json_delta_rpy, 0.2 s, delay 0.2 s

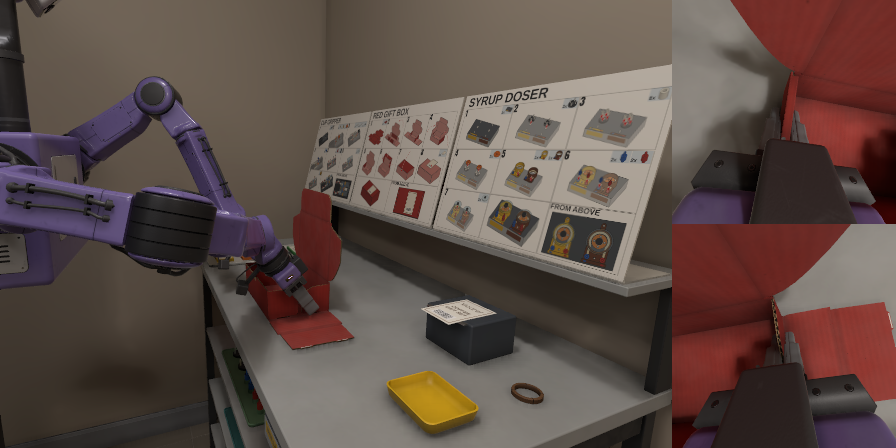R 585 -109 881, 58 2 -81, 4 -100 0, 6. L 573 111 893, 65 2 -76, 4 -100 0, 14. Base. Camera 311 -922 1225, 37 91 -18, 93 -38 2

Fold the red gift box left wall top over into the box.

{"right": {"grip": 0.00}, "left": {"position": {"x": -0.4, "y": -0.1, "z": -0.3}, "rotation": {"roll": 0.3, "pitch": -0.2, "yaw": 0.2}, "grip": 0.13}}
